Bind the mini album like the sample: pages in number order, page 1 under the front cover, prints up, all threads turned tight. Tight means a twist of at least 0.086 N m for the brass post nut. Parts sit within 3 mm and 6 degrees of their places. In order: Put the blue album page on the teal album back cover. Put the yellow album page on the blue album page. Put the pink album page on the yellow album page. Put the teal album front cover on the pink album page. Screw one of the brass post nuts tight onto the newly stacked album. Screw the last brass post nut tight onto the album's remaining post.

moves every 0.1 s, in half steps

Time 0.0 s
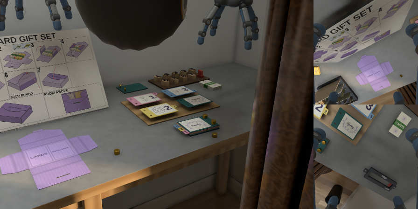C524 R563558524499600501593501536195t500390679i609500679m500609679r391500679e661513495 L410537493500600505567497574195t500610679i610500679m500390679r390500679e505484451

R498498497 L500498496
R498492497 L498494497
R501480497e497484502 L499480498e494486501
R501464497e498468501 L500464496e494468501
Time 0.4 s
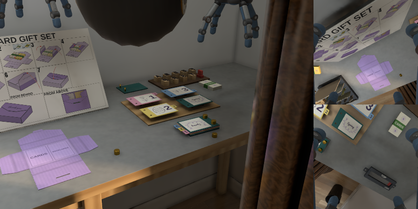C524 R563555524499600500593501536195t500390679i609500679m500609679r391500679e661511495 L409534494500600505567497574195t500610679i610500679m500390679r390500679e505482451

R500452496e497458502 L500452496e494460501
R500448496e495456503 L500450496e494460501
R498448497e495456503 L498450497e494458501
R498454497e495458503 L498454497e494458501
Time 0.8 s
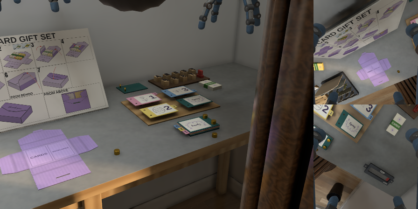C524 R563544524498600501593501536195t500390679i609500679m500609679r391500679e661501495 L409524493500600505567497574195t500610679i610500679m500390679r390500679e505472451

R499456498e497458502 L501458497e494460501
R501462497e497464502 L501464497e497464502
R500476496e498476501 L500476496e497474502
hold
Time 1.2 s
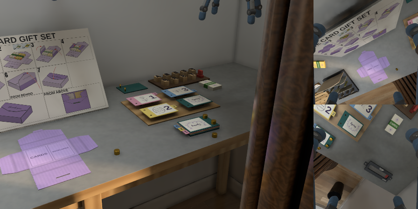C524 R563538524498600501593501536195t500390679i609500679m500609679r391500679e661493495 L410517493500600505567497574195t500610679i610500679m500390679r390500679e505464451

hold
R499498498
hold
hold
Rt500501499i496500500m500496500r504500500
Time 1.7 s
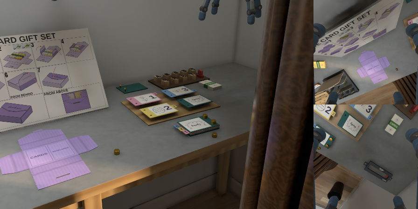C524 R563538524498600500593501536195t500390679i609500679m500609679r391500679e661493495 L410517493500600505567497574195t500610679i610500679m500390679r390500679e505464451

Rt500508502i482500505m500488503r518500505
Rt500510503i482500505m500488503r518500505
Rt500511503i482500504m500488503r518500504
Rt500507501i482500503m500491501r518500503
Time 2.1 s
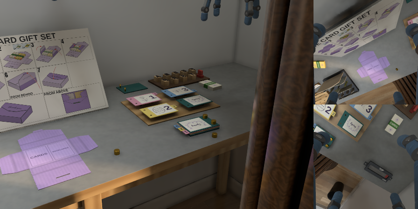C524 R563538524498600500593501536177t500400681i591500684m500597682r409500684e661493495 L410517493500600505567497574195t500610679i610500679m500390679r390500679e505464451

Rt500505500i482500502m500493500r518500502
Rt500506500i485500501m500494500r518500501
Rt500508500i490500500m500494500r518500500
Rt500508500i493500499m500494500r518500500
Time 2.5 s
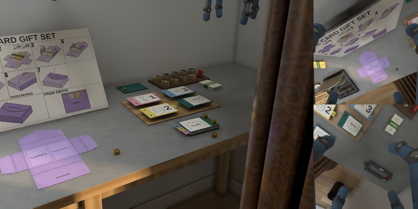C524 R563538524498600500593501536159t500409682i572500685m500588682r431500685e661493495 L410517493500600505567497574195t500610679i610500679m500390679r390500679e505464451

Rt500509499i494500498m500494499r518500498
Rt500510498i495500498m500495499r518500497
Rt500511498i495500498m500495499r518500497
Rt500509498i494500498m500495499r517500496
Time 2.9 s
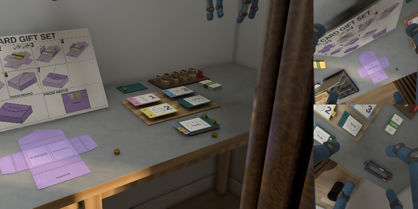C524 R563538524498600500593501536139t500422680i565500683m500581681r453500683e661493495 L410517493500600505567497574195t500610679i610500679m500390679r390500679e505464451

Ri494500498m500495499r517500495
R499496494i494500497m500495498r517500494
Rt500501500i494500498m500495499r516500494
Ri496500498m500496499r516500493
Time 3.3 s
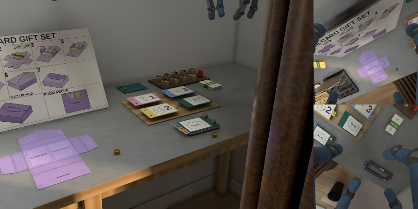C524 R563538524498600501593501536127t500427679i557500680m500574679r474500677e661492495 L410517493500600505567497574195t500610679i610500679m500390679r390500679e505464451

R498496497r515500492
Rr515500491
Rr514500491
R495504499503500501500r514500490e497500502
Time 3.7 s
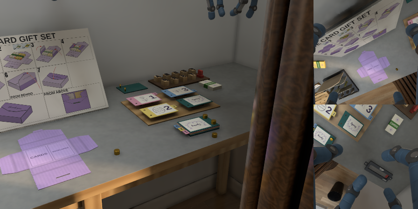C524 R563537524498600500593501536125t500428679i555500679m500572679r492500666e661492495 L410517493500600505567497574195t500610679i610500679m500390679r390500679e505464451

R484518500507498503500r513500489e498482501
R470536504510496505500r512500489e495486503
R457552510517494508500r512500488
R447566513521494511500r511500488
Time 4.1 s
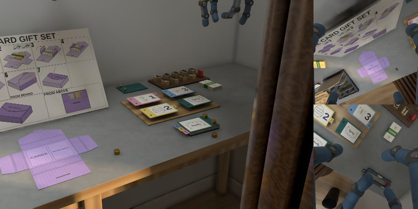C524 R556545526495600508592502539125t500428679i555500679m500572679r508500653e660491496 L410517493500600505567497574195t500610679i610500679m500390679r390500679e505463451

R441572515521494511500r510500487
R439574516522492513500r509500487
R439576516523492512500r509500487
R438576514525492510500r508500486
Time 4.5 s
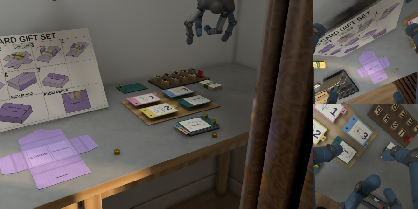C524 R544562530486597522590502544125t500428679i555500679m500572679r520500637e655502497 L410517493500600505567497574195t500610679i610500679m500390679r390500679e506463451

R438576514525492510500r507500486e474566504
R439576516523494512500r505500488e472572500
R439576516523494512500r503500491
R443576514522494510500r501500493
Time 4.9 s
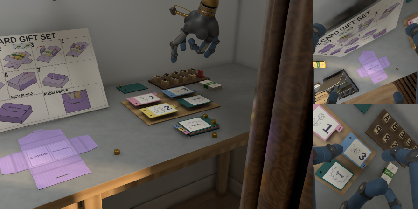C524 R530579535478590537587501549125t500428679i555500679m500572679r527500622e649515498 L410517493500600505567497574195t500610679i610500679m500390679r390500679e506463451

R454578509520494509500r500500494
R468570505516496507500r499500495
R482552501r499500495
R493532500
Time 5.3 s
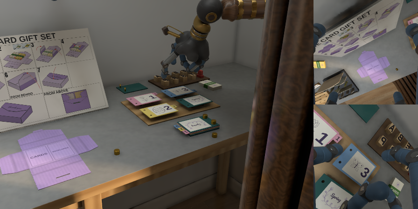C524 R522593537473585545586500551125t500428679i555500679m500572679r526500615e645526497 L410517493500600505567497574195t500610679i610500679m500390679r390500679e506463451

R499514498
hold
hold
hold
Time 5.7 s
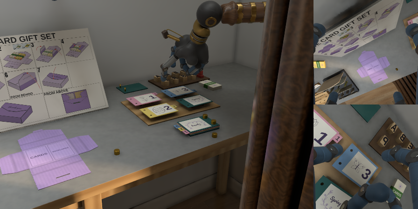C524 R522595537473585545586500551125t500428679i555500679m500572679r526500613e645527496 L410517493500600505567497574195t500610679i610500679m500390679r390500679e506463451

R496518500
R492542502
R492560502500502500500
R494564501
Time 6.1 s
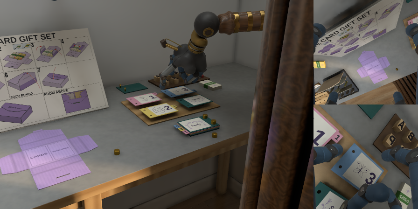C524 R521606538474585545586500550125t500428679i555500679m500572679r526500613e643531495 L410517493500600505567497574195t500610679i610500679m500390679r390500679e506463451

R496550500503502501500
R498532497
R501512497
R500502496
